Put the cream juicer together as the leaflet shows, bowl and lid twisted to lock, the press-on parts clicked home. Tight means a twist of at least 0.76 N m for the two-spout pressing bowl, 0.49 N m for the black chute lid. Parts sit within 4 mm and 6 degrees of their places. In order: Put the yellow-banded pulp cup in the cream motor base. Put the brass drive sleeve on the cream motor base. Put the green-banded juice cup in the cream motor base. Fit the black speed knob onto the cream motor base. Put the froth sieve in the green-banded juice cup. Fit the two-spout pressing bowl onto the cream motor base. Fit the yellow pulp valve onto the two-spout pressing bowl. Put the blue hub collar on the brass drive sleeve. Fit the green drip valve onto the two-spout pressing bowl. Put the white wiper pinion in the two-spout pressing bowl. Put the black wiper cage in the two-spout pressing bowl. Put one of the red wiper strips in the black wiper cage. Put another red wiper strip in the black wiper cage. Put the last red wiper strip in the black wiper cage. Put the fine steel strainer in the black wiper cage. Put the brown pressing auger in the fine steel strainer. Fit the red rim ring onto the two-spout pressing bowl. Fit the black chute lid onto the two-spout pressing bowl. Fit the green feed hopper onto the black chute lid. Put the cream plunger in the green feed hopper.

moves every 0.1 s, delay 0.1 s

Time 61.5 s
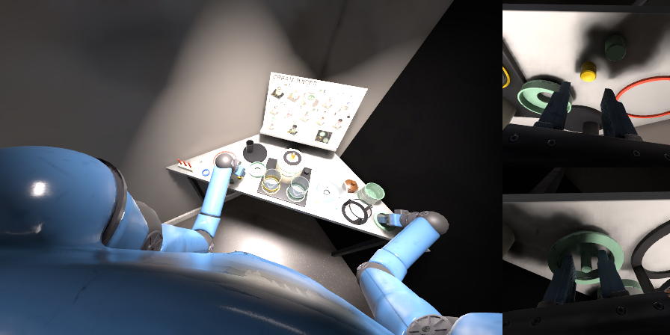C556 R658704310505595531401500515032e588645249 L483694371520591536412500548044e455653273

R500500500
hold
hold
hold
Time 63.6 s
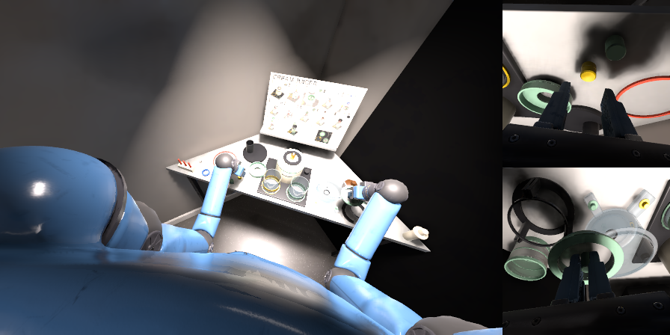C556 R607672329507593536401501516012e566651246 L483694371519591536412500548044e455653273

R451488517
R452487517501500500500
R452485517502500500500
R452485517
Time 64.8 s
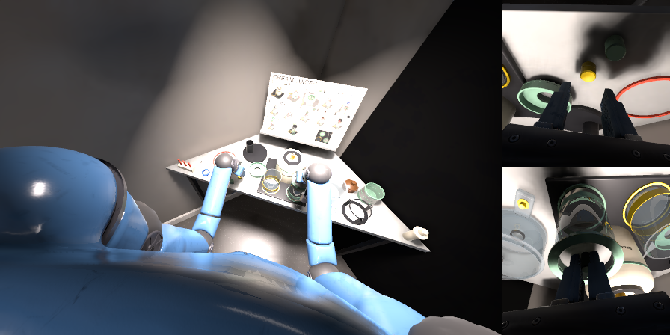C556 R557672346506592540401500515012e554651250 L483694371520591536412500548044e455653273

hold
hold
R500501500501500500500
R500504499
R500505498
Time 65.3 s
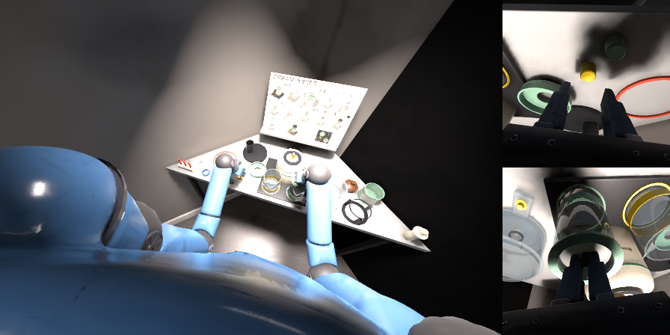C556 R557672346506591540401500515012e554651249 L483694371520591536412500548044e455653273

R500504497
R500503497
R500504499498500501500
R500505500495500501500
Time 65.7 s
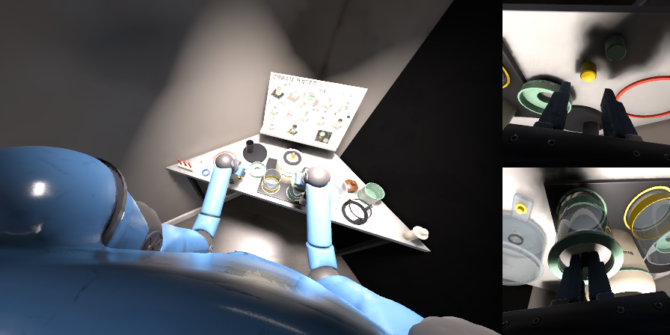C556 R557674345506591541401500515012e554652247 L483694371520591536412500548044e455653273

R500504501492500501500
R500504502493500501500
R500504501
R500505500
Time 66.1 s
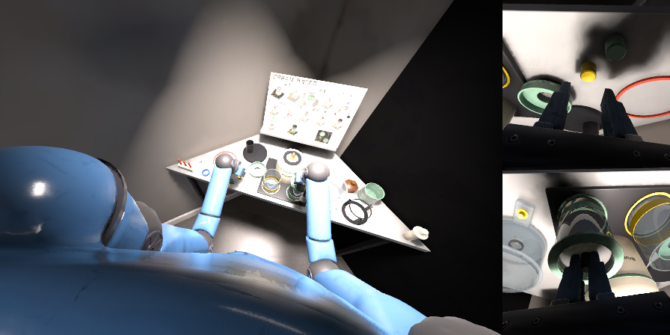C556 R557677345505595532401500515012e554651252 L483694371520591536412500548044e455653273

R500504500
R500502500
hold
hold
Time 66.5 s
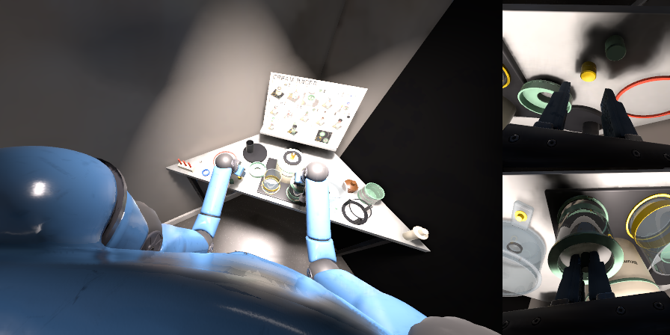C556 R557678346505595532401500515012e554651252 L483694371520591536412500548044e455653273

R500500500500500500518
hold
hold
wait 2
R500500500
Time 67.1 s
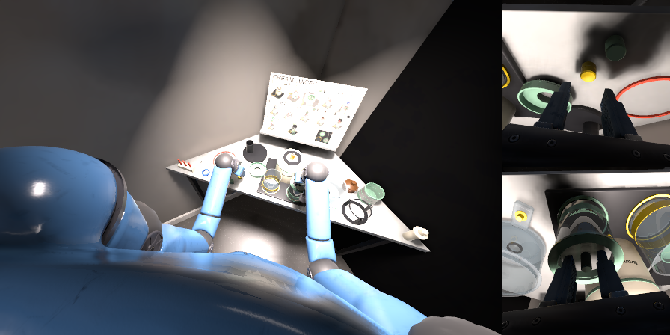C556 R557678346505595532401500515030e554651252 L483694371520591536412500548044e455653273

R500496500
R501481499
R504467498500499500500
R510463494501497500500
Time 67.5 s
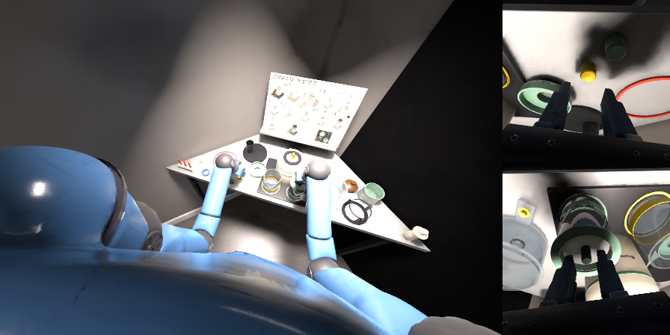C556 R558673345505595532401500515030e554650253 L483694371520591536412500548044e455653273

R517469491502495500500
R525485487503493500500
R532502483504490499500
R537513480505489499500
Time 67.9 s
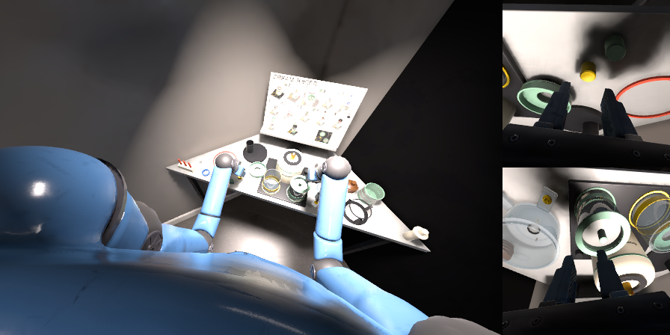C556 R567663341502593536400500506030e557650254 L483694371520591536412500548044e455653273

R541517479505489500500
R543517479505488500500
R542517479505489500500
R542517479504490500500
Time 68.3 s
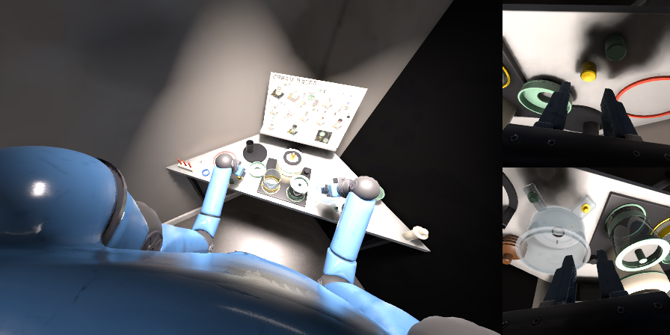C556 R585670332494590543401500488030e560653242 L483694371520591536412500548044e455653273

R541517480504491500500
R534517484
R525515488
R513508493
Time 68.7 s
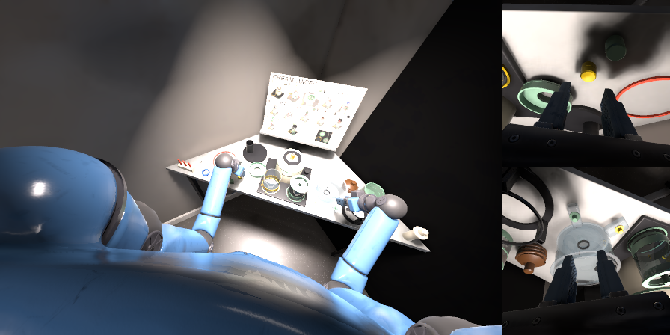C556 R601678324489588546403500478030e562653237 L483694371520591536412500548044e454653273

R503502498
hold
hold
R500507500
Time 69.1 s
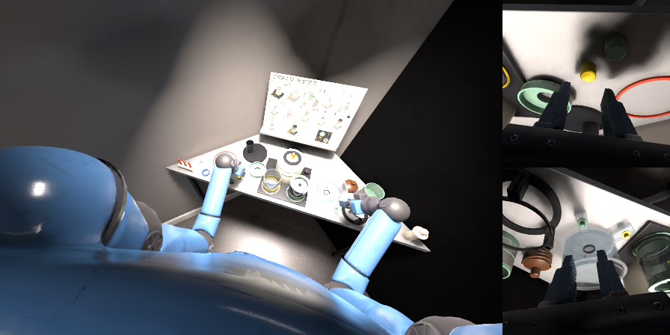C556 R604679323490588546402500478030e562653237 L483694371520591536412500548044e455653273

R500516501
R500528501
R500536500
R499537500
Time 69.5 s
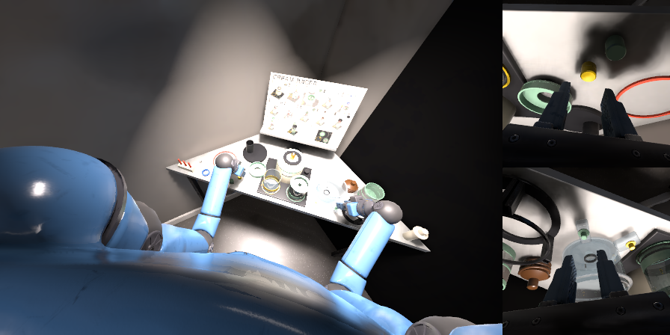C556 R603689323490588546402500478030e561654236 L483694371520591536412500548044e454653273

R499534500
R500529499
R500521499
R500511500
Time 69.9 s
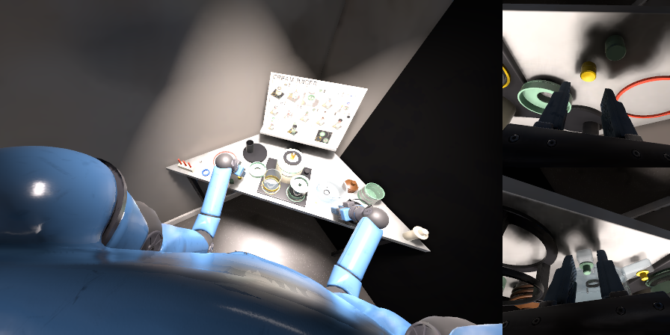C556 R603703323490588546402500478030e560654234 L483694371520591536412500548044e455653273

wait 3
R500499500500500500470
hold
R500500500
hold
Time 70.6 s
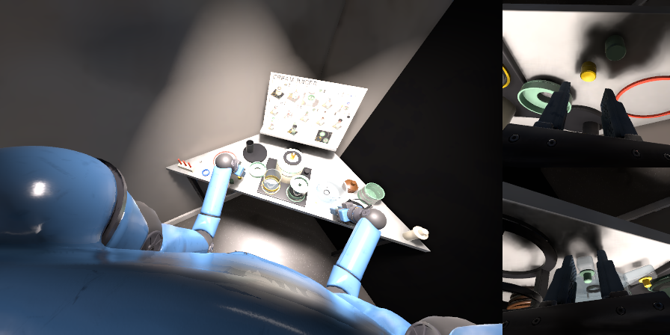C556 R603704323490588546402500478030e559654234 L483694371520591536412500548044e455653273

hold
hold
hold
hold
R500491500
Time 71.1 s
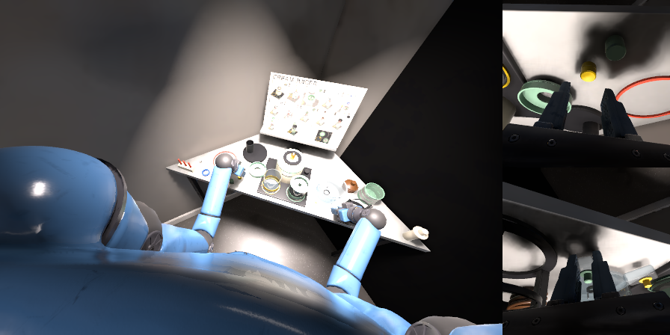C556 R603705323490588546402500478019e559654234 L483694371520591536412500548044e455653273

R500475500
R498460502501499500500
R495452503501497501500
R492450506500494501500
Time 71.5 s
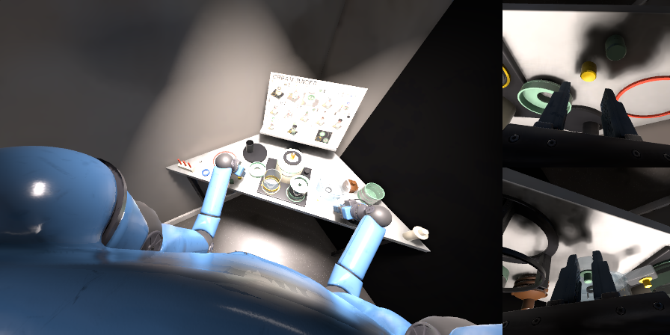C556 R603695323490589545403501477019e560654234 L483694371520591536412500548044e454653273

R488451510501492500500
R483453515501490500500
R478457519501490501500
R475460522501490501500
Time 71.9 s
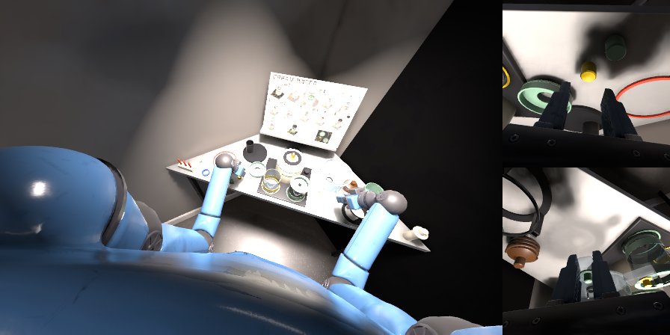C556 R598674327485589544406501466019e564653241 L483694371520591536412500548044e454653273

R473462523501489501500
R473463524502489500500
R472463525505490499500
R471465526506492499500
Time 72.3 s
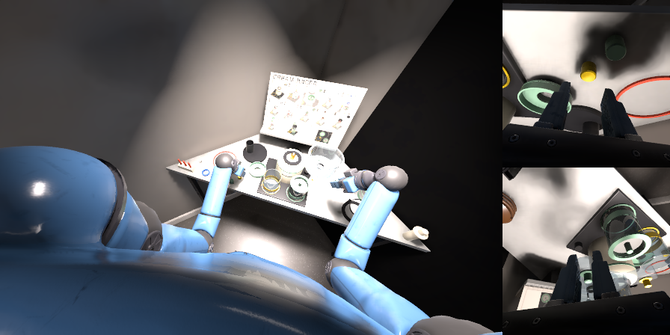C556 R586657337478588541413501451019e568649254 L483694371520591536412500548044e455653273

R470468528506494500500
R470477528504496501500
R471489526499499502500
R475506521496500502500
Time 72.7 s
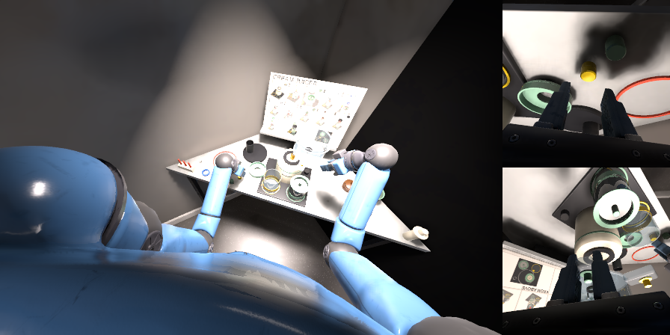C556 R573644350475586545418506443019e568645266 L483694371520591536412500548044e455653273

R481523515495500501500
R488534509497500501500
R495537504
R498529501
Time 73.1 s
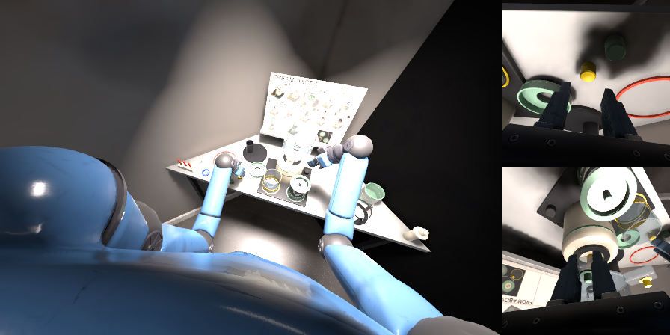C556 R564653357474589538418500443019e564643269 L483694371520591536412500548044e455653272

R500514499
hold
hold
hold
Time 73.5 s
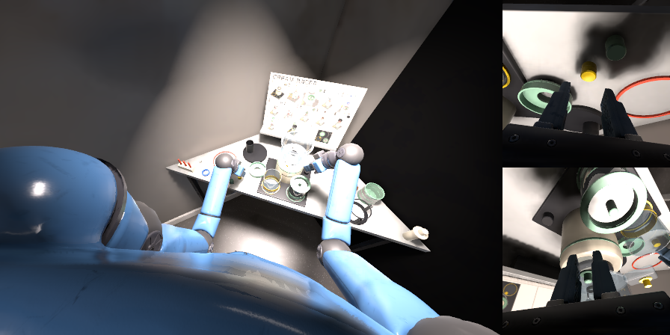C556 R563661357474588539418500443019e563645266 L483694371520591536412500548044e454653273

hold
hold
R499500499
R499502499
R500504499501500501500
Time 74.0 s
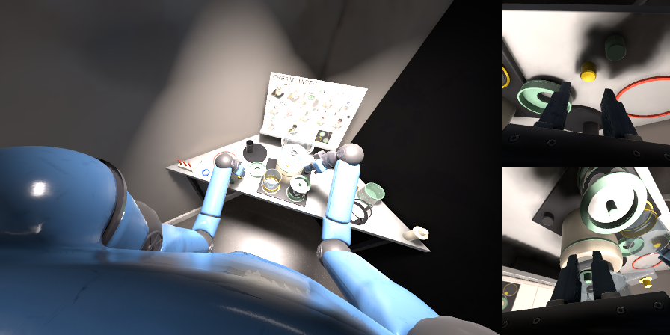C556 R563661357474588538418500443019e563645265 L483694371520591536412500548044e454653273

R500505500
R500505500
R500504500
R500504500
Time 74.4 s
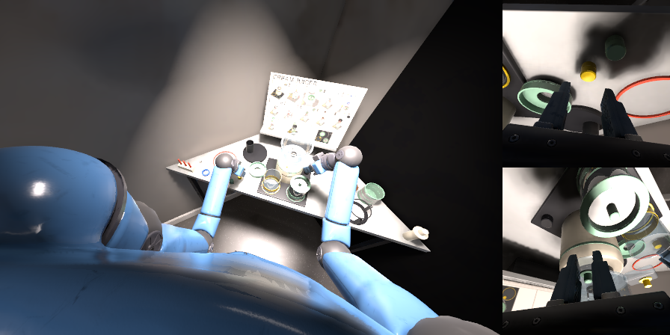C556 R563663357473588539418500443019e563646264 L483694371520591536412500548044e455653273

R500504500
R500504499
R500504499
R500504499
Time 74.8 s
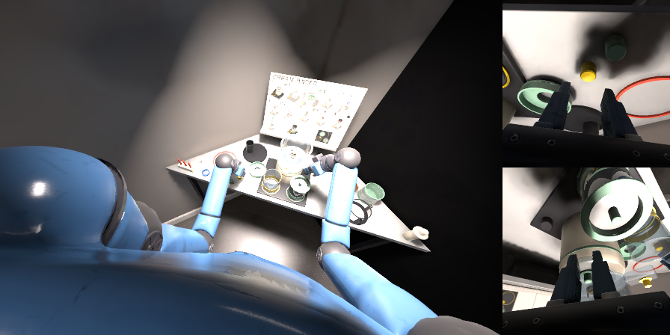C556 R564666357473588539418500443019e563646263 L483694371520591536412500548044e455653273

hold
R500500499
hold
hold
R495500497500507501500 L500507499
